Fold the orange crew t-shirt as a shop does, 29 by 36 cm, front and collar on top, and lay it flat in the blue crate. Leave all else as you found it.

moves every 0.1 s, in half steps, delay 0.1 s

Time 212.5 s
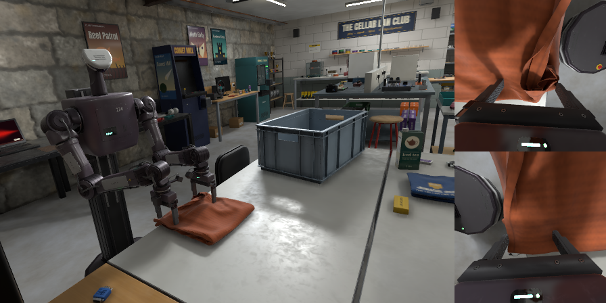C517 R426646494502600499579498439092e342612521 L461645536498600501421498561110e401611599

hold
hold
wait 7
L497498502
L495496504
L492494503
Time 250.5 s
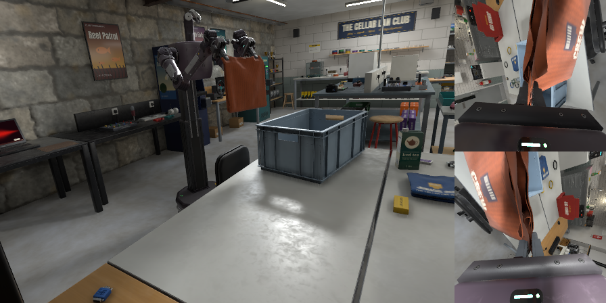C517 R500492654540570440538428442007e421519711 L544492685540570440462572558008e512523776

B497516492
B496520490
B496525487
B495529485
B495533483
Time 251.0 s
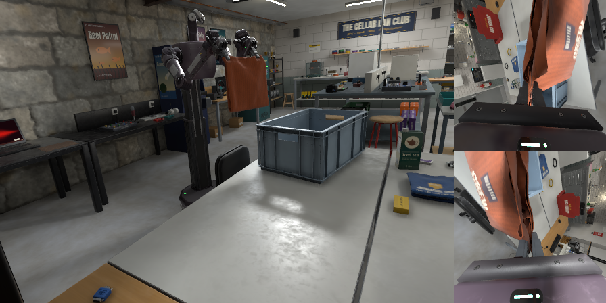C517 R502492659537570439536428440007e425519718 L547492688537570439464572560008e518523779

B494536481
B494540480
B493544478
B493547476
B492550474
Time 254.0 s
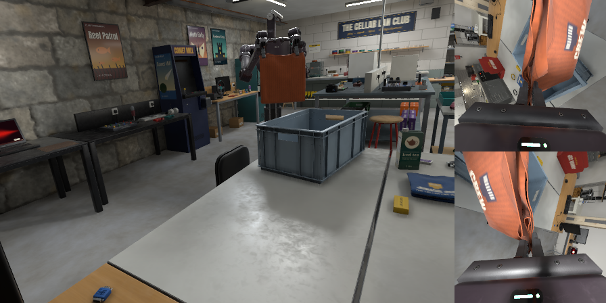C517 R562492720493570429493428431006e535518813 L616492716492570429507572569008e647523806

B495530484
B496525486
B497521489
B497517492
B497513493
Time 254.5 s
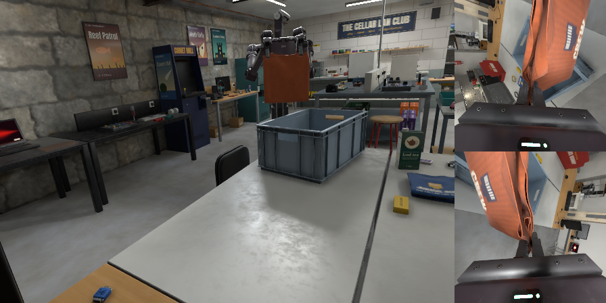C517 R568492723489570429489428431006e547519818 L622492716489570429511572569008e658523804

B498509495
hold
B500502499
B500505498
B500511495
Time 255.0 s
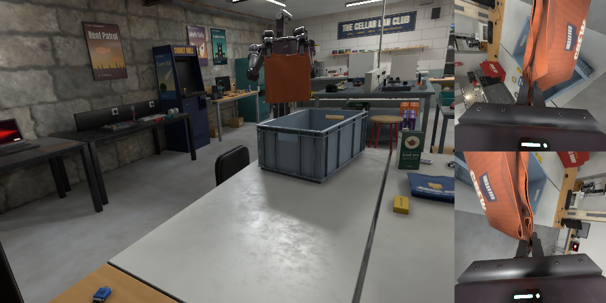C517 R569492724488570429488428431006e550519819 L623492716488570429512572569008e661523804

B500516492
B500521490
B500527488
B501531485
B501535482
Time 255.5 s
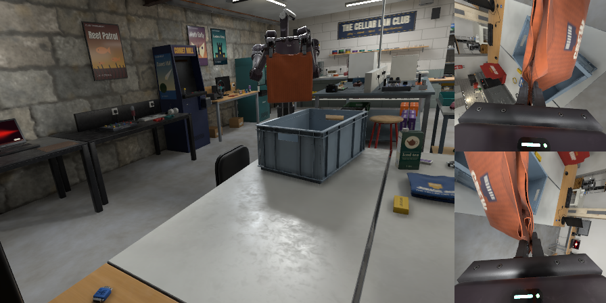C517 R574492724486570430485428432006e558518820 L627492714485570430514572568008e668523801

B501539481
B500543479
B501546477
B501550476
B501553475
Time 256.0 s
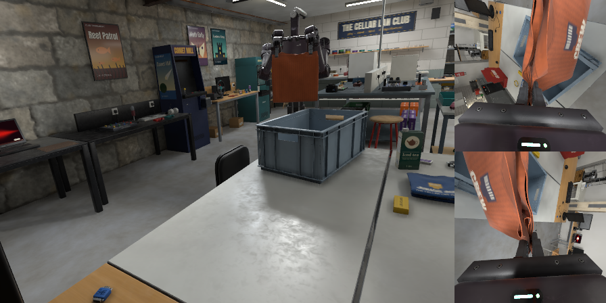C517 R584492724480570431480428433006e575519820 L636492709480570431520572567008e683523793

B501555473
B501558471
B502561470
B502563470
B502563470
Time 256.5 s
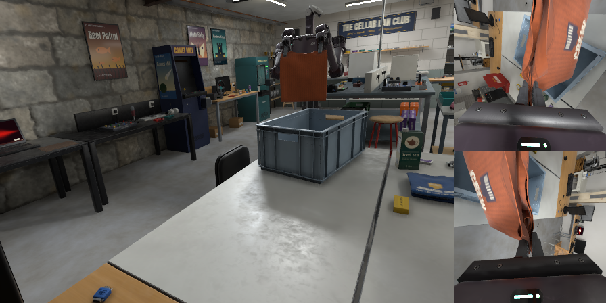C517 R598492722473570434473428436006e599519819 L648492702472570434527572564008e704523780

B501564469
B501565468
B502565468
B502564469
B502564469
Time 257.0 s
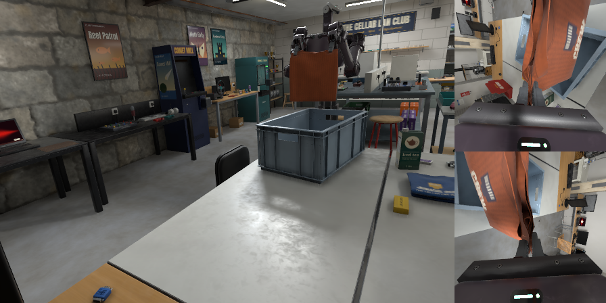C517 R613492717465570438465428440006e626519813 L661492691465570438535572561008e725523762

B502562469
B502561470
B501559471
B501557472
B501554473
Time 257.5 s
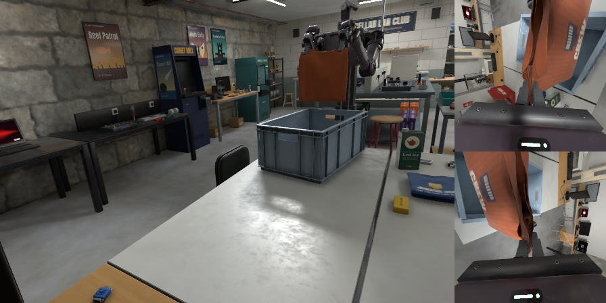C517 R627492711458570442459428444006e651518806 L671492680458570442541572556008e743523743

B501551475
B501548477
B501545479
B500541480
B500537482
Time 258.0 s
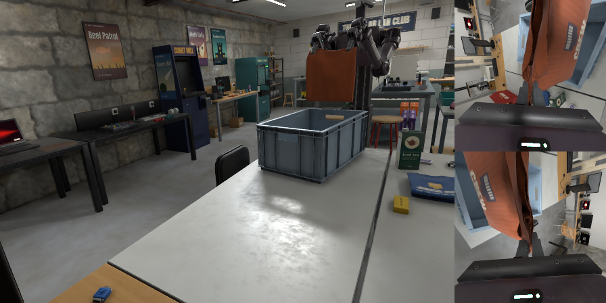C517 R638492705453570446454428448006e670518797 L679492670452570447546572552008e757523726

B500532484
B501527487
B500523489
B500518491
B500513493
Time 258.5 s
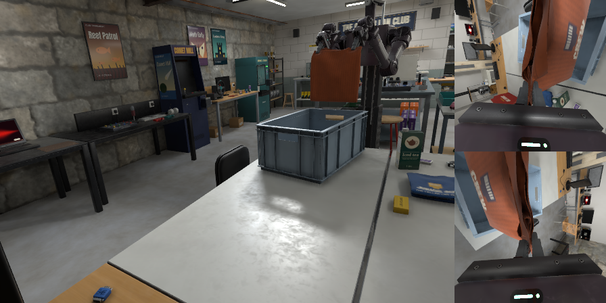C517 R643492702450570449451428450006e682519791 L683492665450570449549572550008e764523715

B500508496
hold
hold
hold
hold
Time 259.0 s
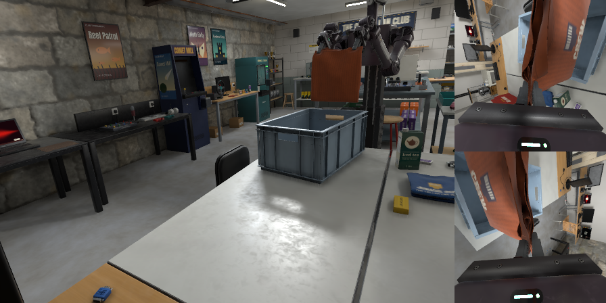C517 R644492702449570449450428451006e685519790 L683492664449570450550572549008e766523713

hold
hold
hold
hold
E499500
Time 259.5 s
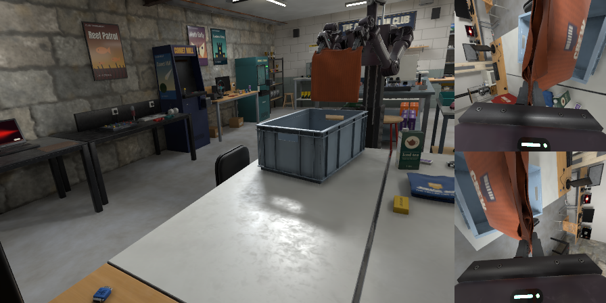C517 R644492702449570450450428451006e684518790 L683492664449570450550572549008e766523713

E485503
E459509
E427515
E396522
E372527
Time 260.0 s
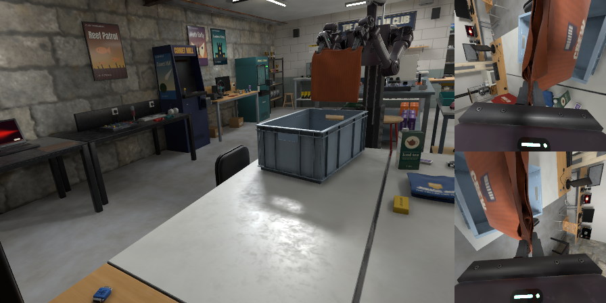C517 R644492702449570449450428451006e684518790 L683492664449570450550572549008e766523713

E356530
E351531
E358529
E376526
E402520
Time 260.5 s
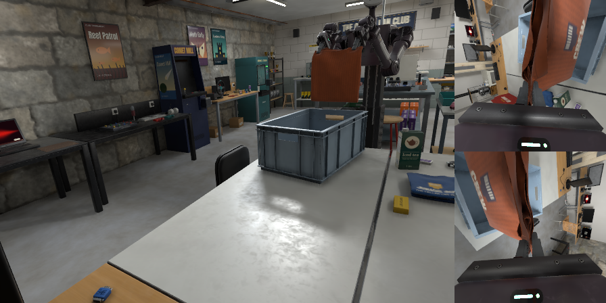C517 R644492702449570450450428451006e684518790 L683492664449570450550572549008e766523713

E436513
hold
hold
hold
hold
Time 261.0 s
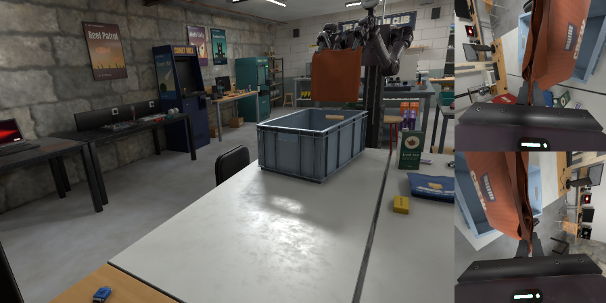C517 R644492702449570449450428451006e684518790 L683492664449570450550572549008e766523713

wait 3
R501502504 L501502504
R499508504501500499500 L499508504501500499500
R499512504 L499512504
R499514504501500499500 L499514504501500499500
R497516506501500499500 L499516504501500499500
